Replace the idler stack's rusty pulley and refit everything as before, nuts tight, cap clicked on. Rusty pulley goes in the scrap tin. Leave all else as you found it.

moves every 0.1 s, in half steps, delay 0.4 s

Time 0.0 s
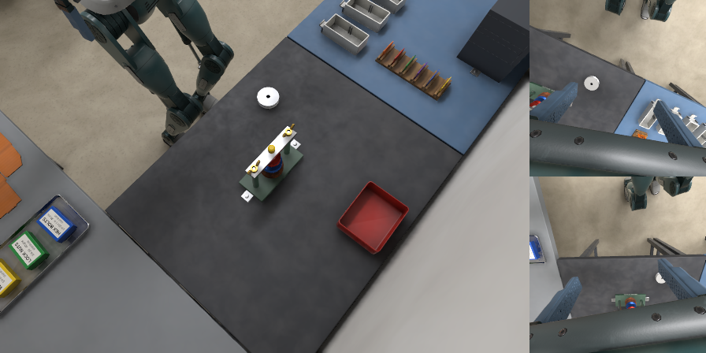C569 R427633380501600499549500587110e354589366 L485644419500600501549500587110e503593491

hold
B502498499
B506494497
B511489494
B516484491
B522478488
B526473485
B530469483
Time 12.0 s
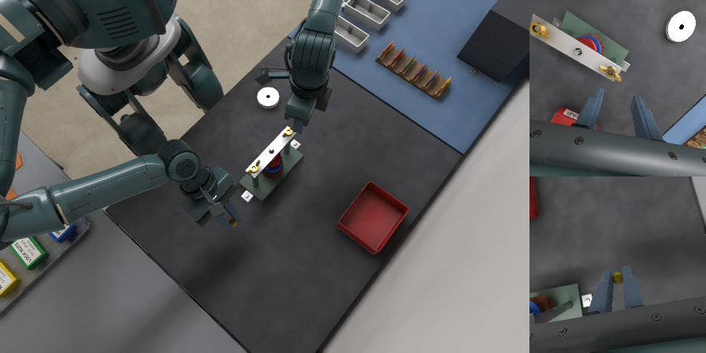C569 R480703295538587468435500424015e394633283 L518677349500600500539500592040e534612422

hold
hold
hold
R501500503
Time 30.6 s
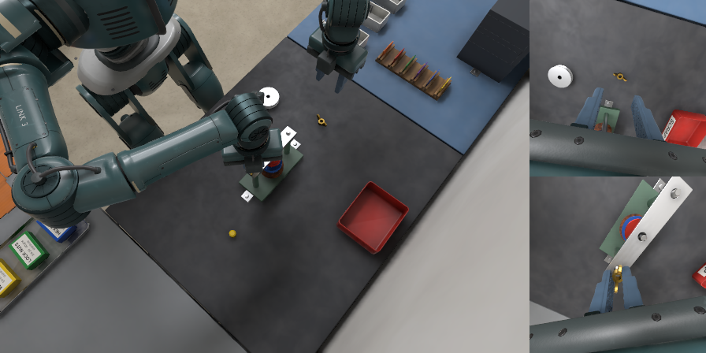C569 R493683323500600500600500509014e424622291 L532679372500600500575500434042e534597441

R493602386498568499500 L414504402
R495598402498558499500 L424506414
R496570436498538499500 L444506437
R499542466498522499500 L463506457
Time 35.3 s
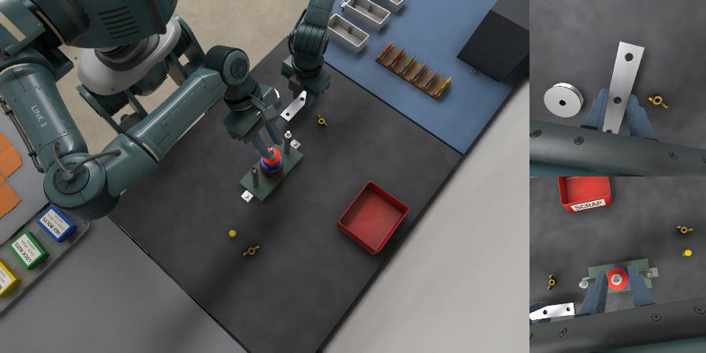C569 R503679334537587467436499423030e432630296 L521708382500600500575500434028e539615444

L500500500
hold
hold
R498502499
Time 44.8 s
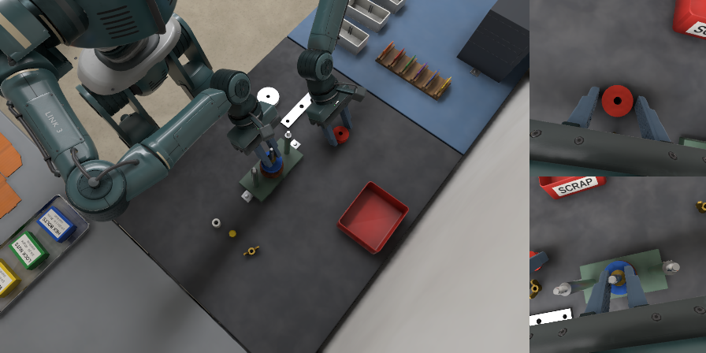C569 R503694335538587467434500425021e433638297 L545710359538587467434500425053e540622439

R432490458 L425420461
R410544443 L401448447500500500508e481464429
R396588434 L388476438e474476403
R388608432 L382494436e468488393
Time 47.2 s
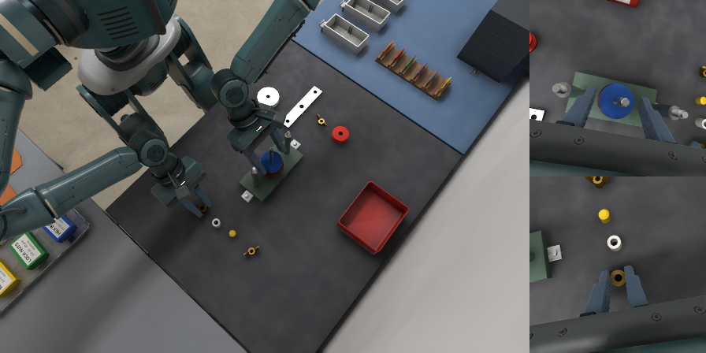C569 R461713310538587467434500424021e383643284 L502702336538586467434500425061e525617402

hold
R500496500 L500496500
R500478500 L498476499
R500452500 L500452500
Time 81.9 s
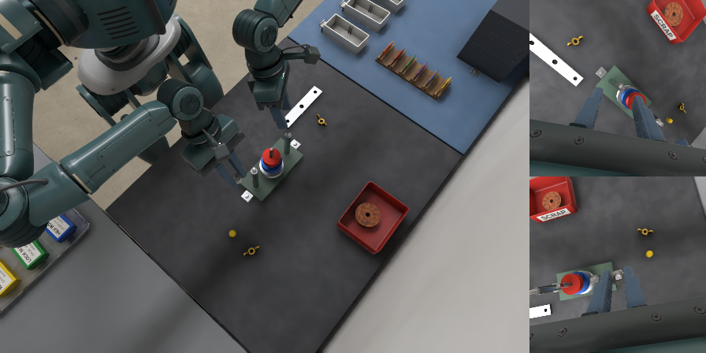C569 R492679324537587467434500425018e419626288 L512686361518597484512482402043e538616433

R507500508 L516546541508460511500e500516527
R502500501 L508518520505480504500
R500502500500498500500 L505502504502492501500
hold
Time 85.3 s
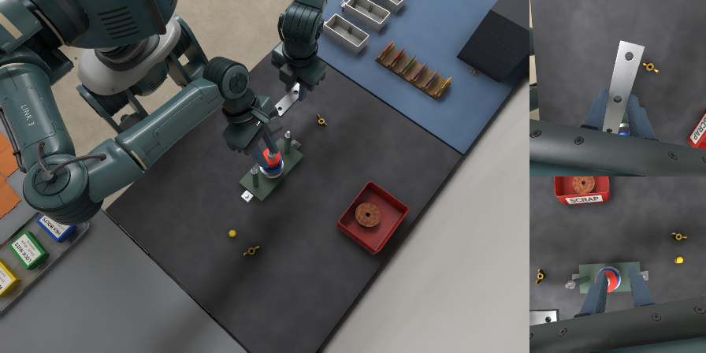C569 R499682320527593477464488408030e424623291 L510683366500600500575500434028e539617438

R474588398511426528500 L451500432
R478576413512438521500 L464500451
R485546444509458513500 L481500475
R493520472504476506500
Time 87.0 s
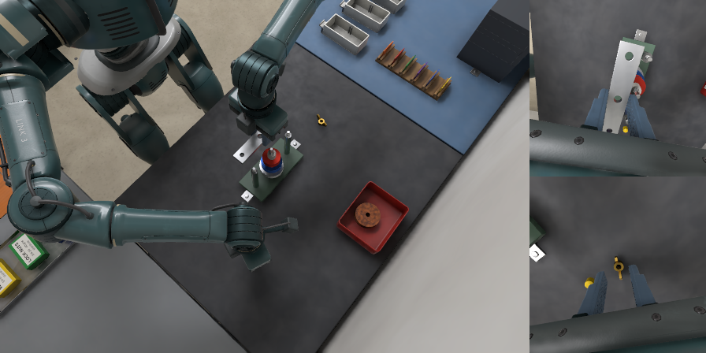C569 R490708285500600500546500411033e417635288 L497681340500600500575500434028e528617407

R500516500 L500524500
R500514500 L499528502
R500510500 L500528500
L500520500
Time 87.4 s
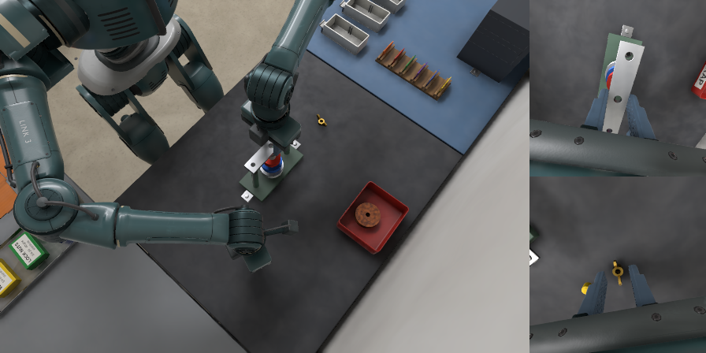C569 R490712285500600500546500411033e417637288 L501683336500600500575500434028e528619406

R501504498500502500475 L500510500500500500512
hold
R500500500500500500500
hold
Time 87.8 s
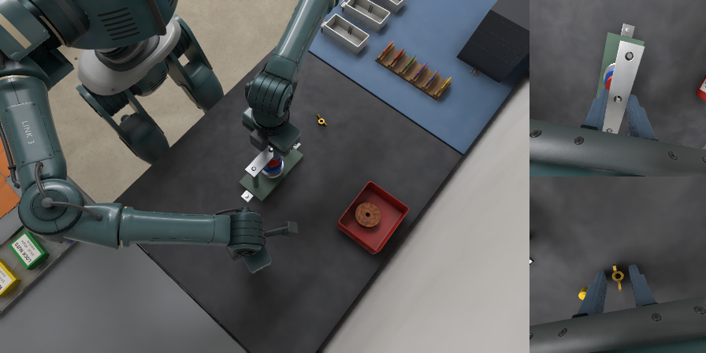C569 R490714285500600500546500411033e418638289 L501689336500600500575500434028e528622405

hold
L500500500
R500496500 L500498500
R500478500 L500484500
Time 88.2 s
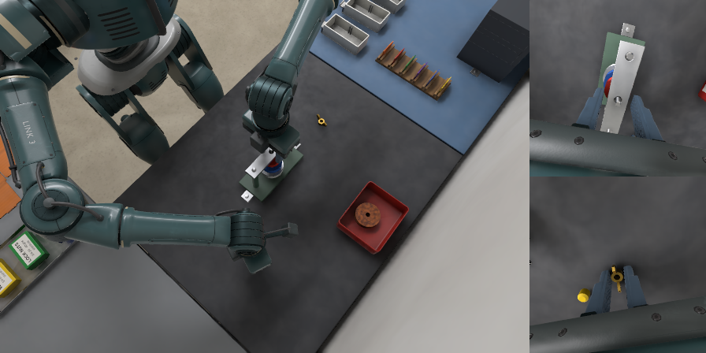C569 R490715285500600500545500411015e418638289 L501689336500600500575500434040e528622405

R499454502500498500500 L500470500500502500500
R498422508500492500500e488456492 L505464507500508500500
R498398519500482500500e488444492 L513468515499518502500
R495388547500454500500 L532480531500542500500
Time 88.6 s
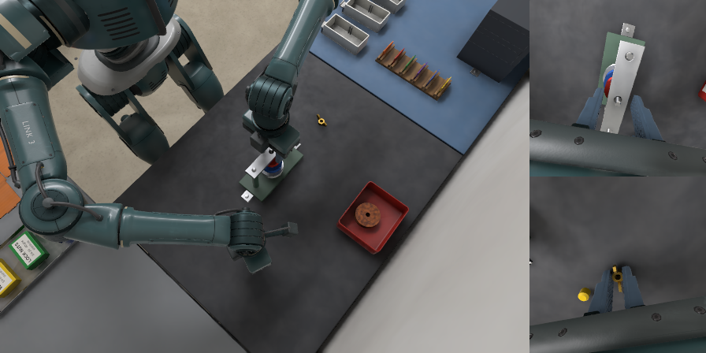C569 R490713285500600500546500411015e417637288 L501688336500600500575500434040e528621405

R491400573499428502500 L549494551500568500495
R488426594499406502500 L565500567500590500500
R489456606502394501500 L576504577501602498492
R489480606502394501500 L581522580501608498500
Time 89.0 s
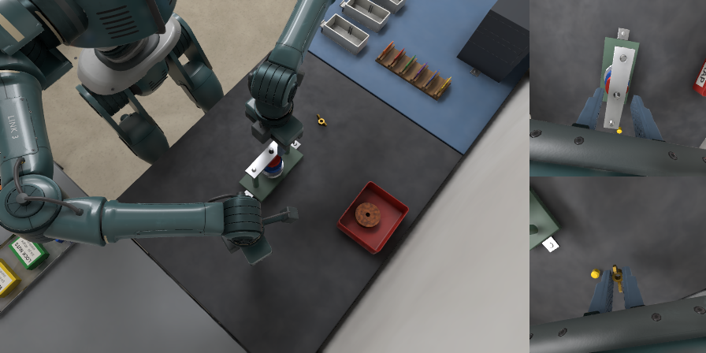C569 R489693289501600500560499420015e415627287 L504682340500600500563500422040e530617410

R489496595502404501500 L578544578501608498500
R492502572502428501500 L570574570501598498500
R494502548502452501500e514494507 L560594560501584498500
R498500523500476500500 L542594543500560500500e504536533
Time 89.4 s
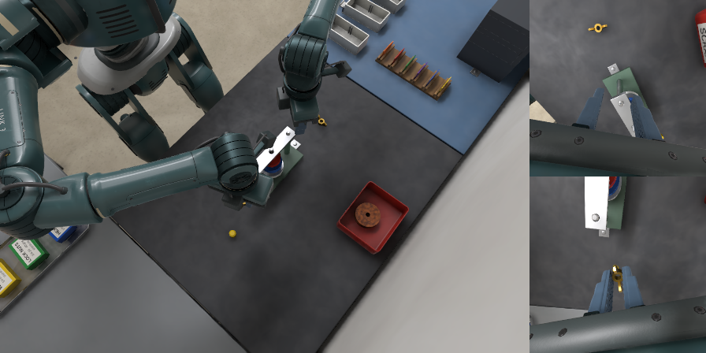C569 R487682311500600500598500482015e416622287 L520683355500600499496499400040e538620428

L525578526500536500500e501526516
L511546510501516498500e499520502
L504520502e499514497
Le500500500
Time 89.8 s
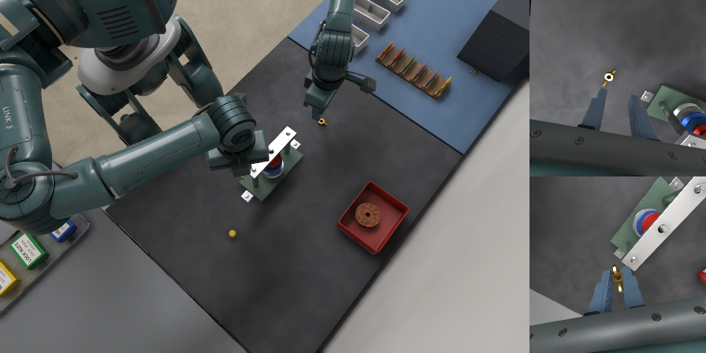C569 R486682322500600500598500521015e419621289 L532701368499600500439499421032e540628441

L500502500
hold
hold
R513500504 L498498499500518500500
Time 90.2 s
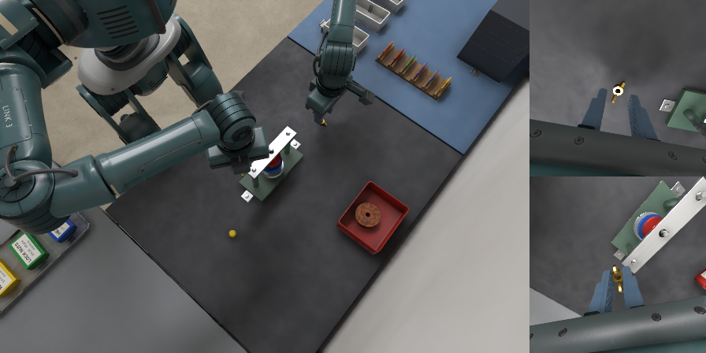C569 R486682322500600500598500521015e419621289 L534708370500600500434500425032e540631441

R527502509 L498500499500534500500
R531506510 L500506500500534500500
R527512509 L499512502500526500500
R518516504 L497522501500516500500
R506516501 L498530499
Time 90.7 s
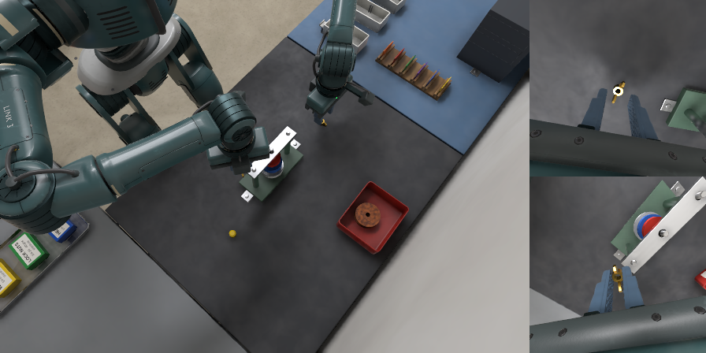C569 R488682323500600500598500521015e422621290 L533708370500600500427500431032e540631441

R500512500 L500528500
R499510502500508500500 L502520501
R499510502500540500500 L500514500
R499510502502572501500 L501508498500500500487
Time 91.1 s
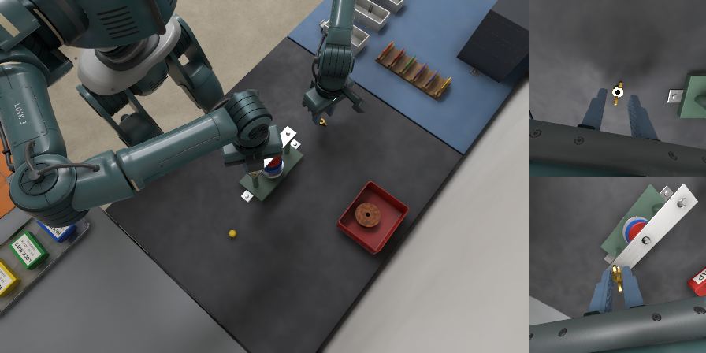C569 R492685324500600500598500521015e425622292 L533712370500600500417500444032e540633440

R499510502502578501500
R500508500500570500500 L500500500500500500476
R500506500498562499500 L500500500
R500506500500560500500
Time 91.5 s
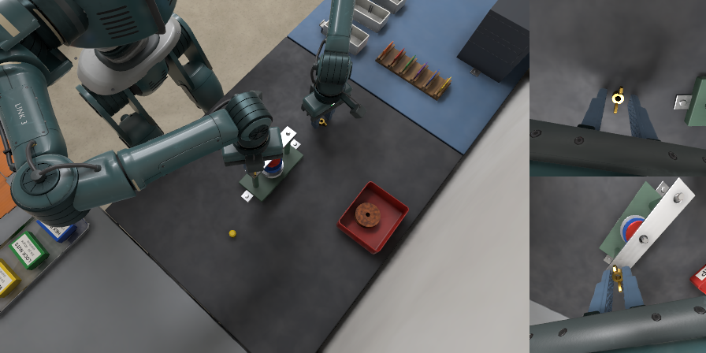C569 R492685324500600499600500502015e425623291 L533715370500600500417500444032e540635440

R500506500500560500500
R500506500499562502500
R500506500499562502500
R500506500500560500500
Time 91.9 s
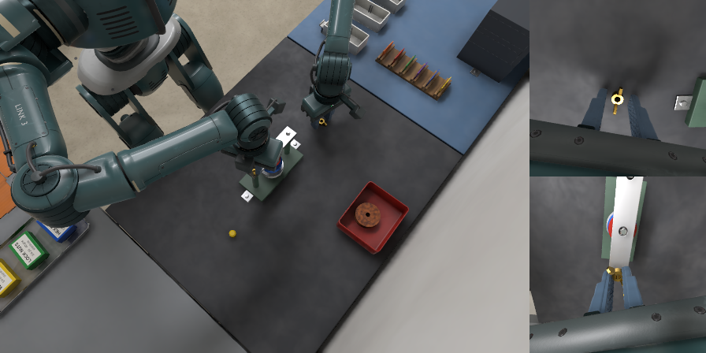C569 R492685324500600500589500454014e425623291 L533715370500600500417500444025e540635440

R500506500500560500500
R502506501500560500500
R502506501499562502500e502496501
R502506501499562502500 L500498500
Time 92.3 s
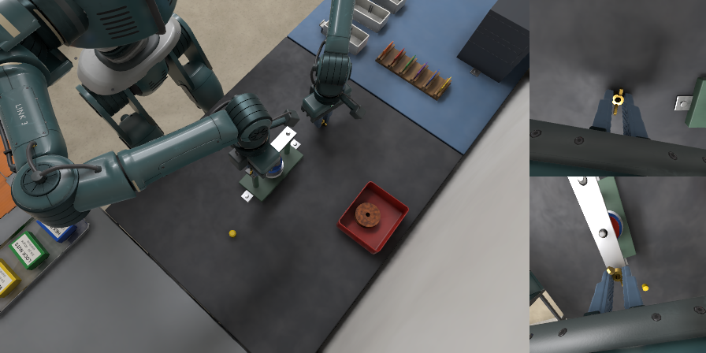C569 R492685324500600500560500420014e425623291 L533715370500600500417500444015e540635440

R502506501500560500500 L500490500500496500500
R502506501500560500500 L499480502500492500500
R502506501500560500500 L502474501500490500500
R502506501500562500500 L501468503499486502500
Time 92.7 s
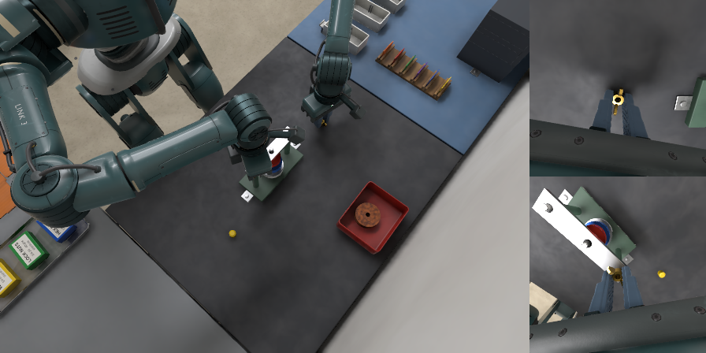C569 R492685324500600500514500401014e425622292 L533715370500600500417500444015e540634440

R502506501500570500500 L498436508499464502500
R502504501500574500500e501492503 L494402513500436500500
R502500501500550500500 L491384518502412501500e501444530
R502496501500520500500 L489386522501398503500
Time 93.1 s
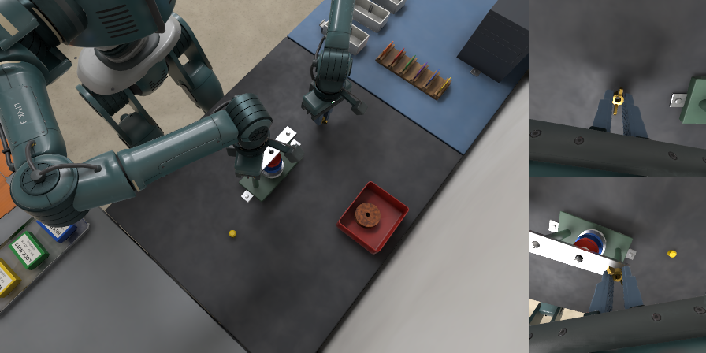C569 R492685324500600500476500403014e425622291 L533711370500600500421500439015e540632441

R502494501 L489406522501392503500
L488438525501392503500
L490466520502400501500
L492488516502416501500
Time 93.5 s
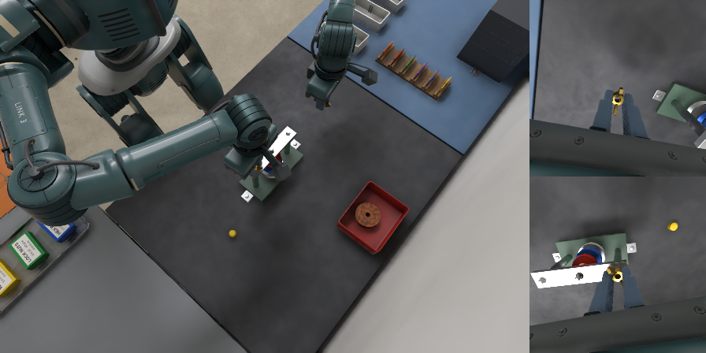C569 R492685324500600500439500421014e425620292 L531687373500600499470499404015e540621448

L494500513500442500500
L498502508500466500500
L501502503500486500500
hold
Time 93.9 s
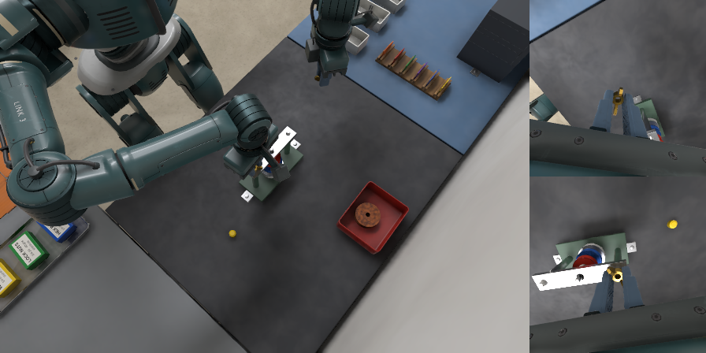C569 R492685324500600500439500421014e425620292 L529678377500600500534500406015e540618452

L499500502
L499500502500500500500
hold
R502494501500500500526
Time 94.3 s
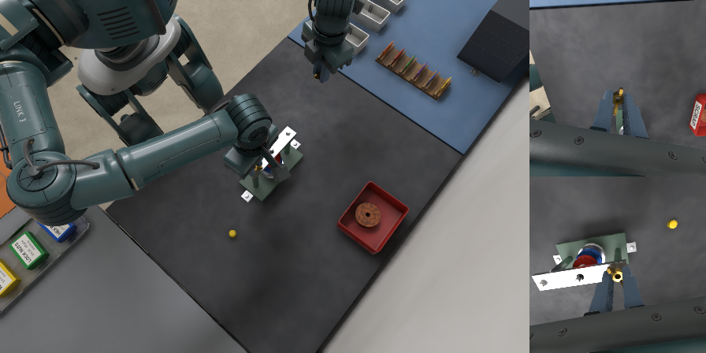C569 R492685324500600500439500421014e425620292 L529678379500600500554500416015e540618453

hold
R502496501
R498500499
R497498496
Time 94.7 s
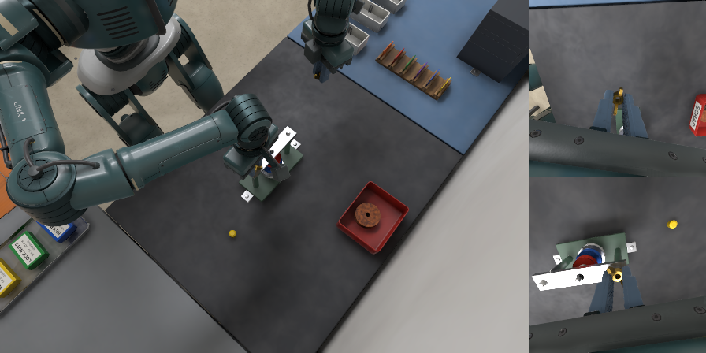C569 R492685324500600500439500421014e425620292 L529678379500600500554500416015e540618453

R495492496
R495490491
R506494470
R513498451
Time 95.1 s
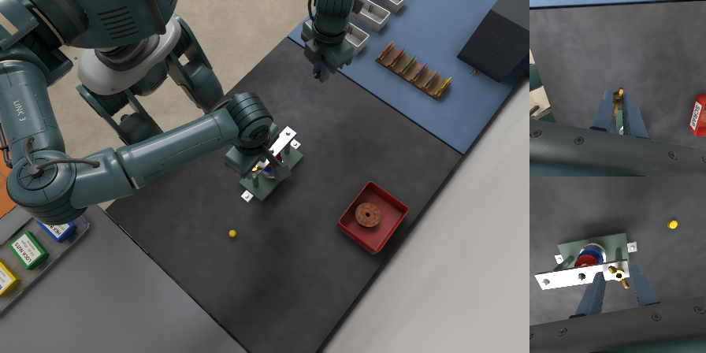C569 R492684324500600500439500421040e425620292 L529678379500600500554500416015e540618453

R492500452
R464500469
R445502500
R445502531
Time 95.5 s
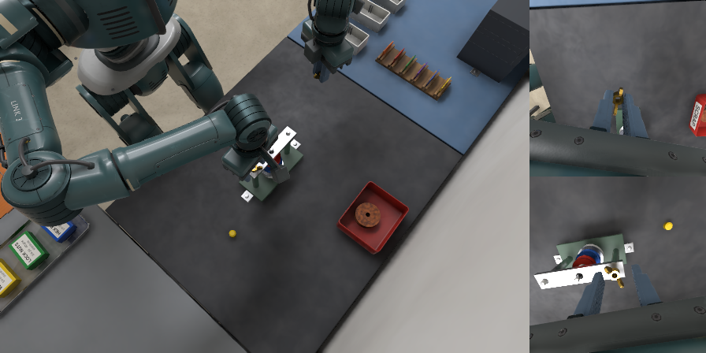C569 R493683319500600500439500421040e424619291 L529678379500600500554500416015e540618453

R471502550499500502500
R503500553
R538500527
R558500499
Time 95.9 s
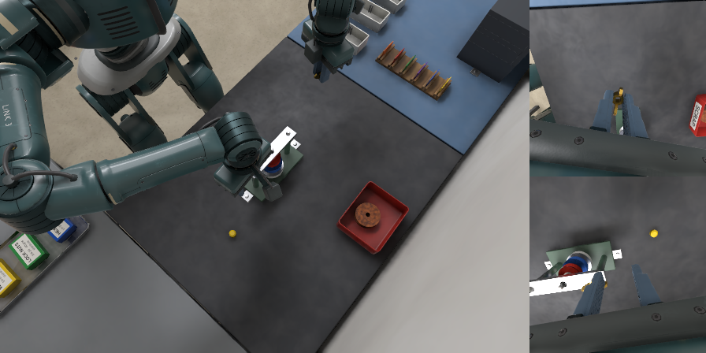C569 R486683316501600500439501421040e416619287 L529678379500600500554500416015e540618453

R551500469
R531500446
R491502451
R458502473
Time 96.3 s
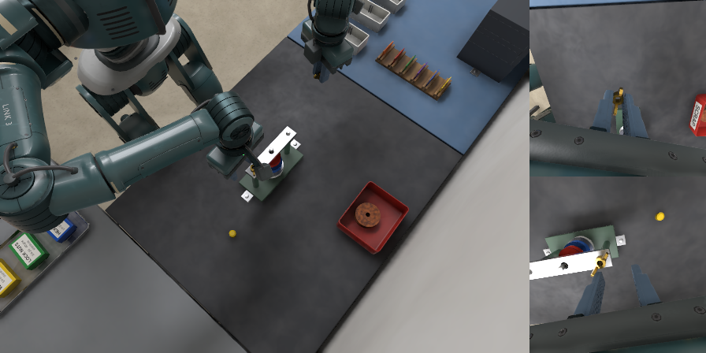C569 R490683323500600500439500421040e423620291 L529678379500600500554500416015e540618453

R444500506
R448500537
R476500553
R511500550
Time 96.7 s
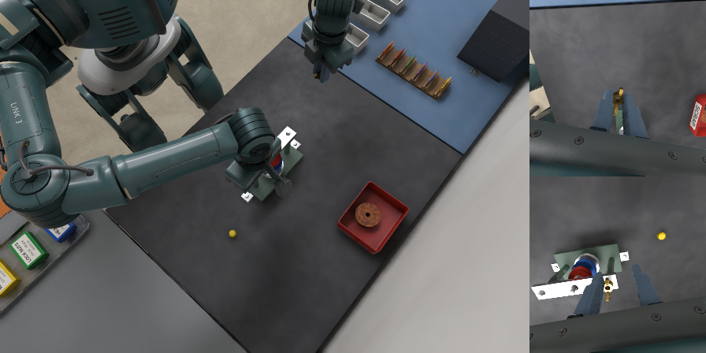C569 R491683315500600500439500421040e419620289 L529678379500600500554500416015e540618453

R543500521
R559502493
R546500465
R522500446
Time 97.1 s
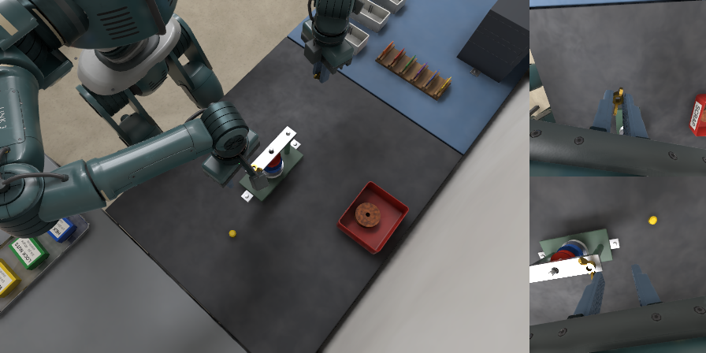C569 R484683322501600499438500421039e418620289 L529678379500600500554500416015e540618453

R484502455
R455502478
R444500510
R451500541
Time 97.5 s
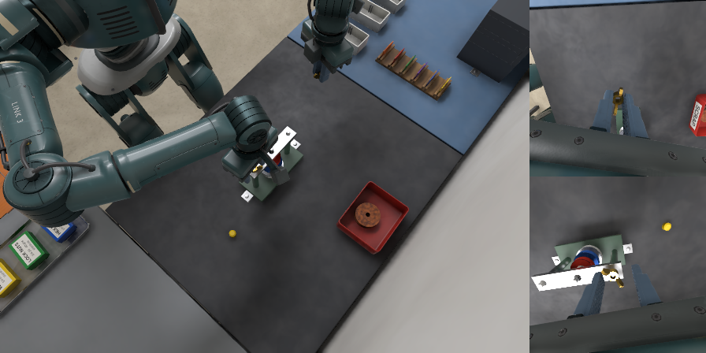C569 R493683319500600500439500421040e423621291 L529678379500600500554500416015e540618453

R483502554
R517500546
R547500518
R559500489
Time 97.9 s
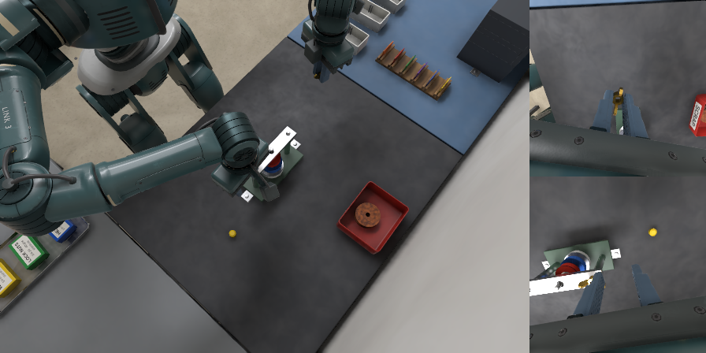C569 R485684317501600500438500421040e416621287 L529678379500600500554500416015e540618453

R543500461
R516502445
R476502457
R451500483e454494480
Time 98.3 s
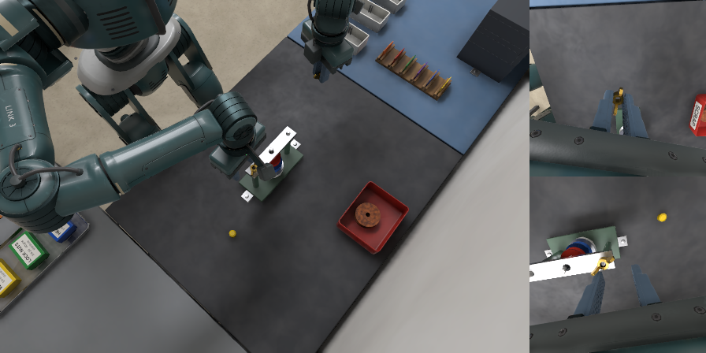C569 R491684323500600500439500421040e423621291 L529678379500600500554500416015e540618453

R448500515e462486486
R461500539e485492495 Le499494497
R476492531
R496482509
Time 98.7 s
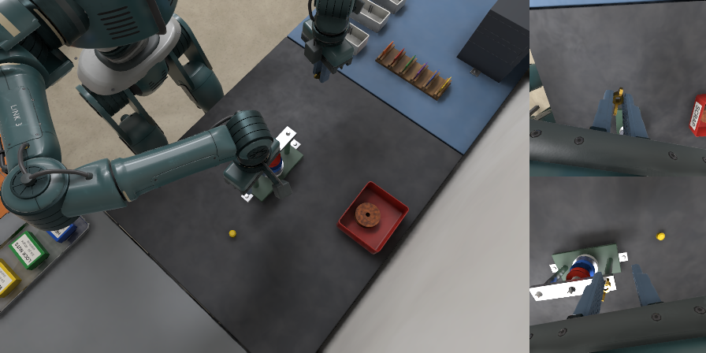C569 R490684315500600500439500421040e418621288 L529678379500600500554500416015e540618453

R510482503
R522486509
R535492519
R541496525
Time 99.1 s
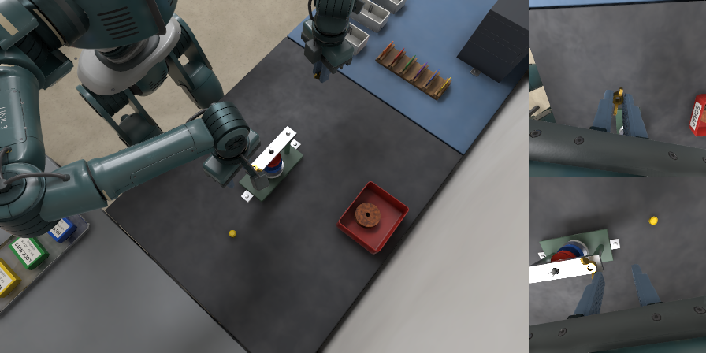C569 R483683320500600500439500421040e416620287 L529678379500600500554500416015e540617453

R527500518
hold
hold
hold
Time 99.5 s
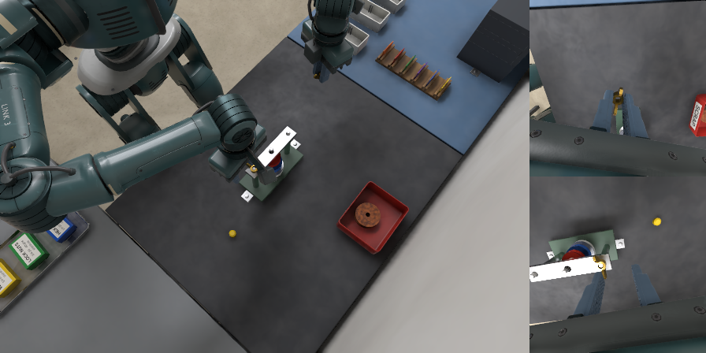C569 R489680322500600500439500421040e423619291 L529678379500600500554500416015e540617453

R504502500500514500495
R506504501500526500492
R504514502500528500500
R504524502500522500500
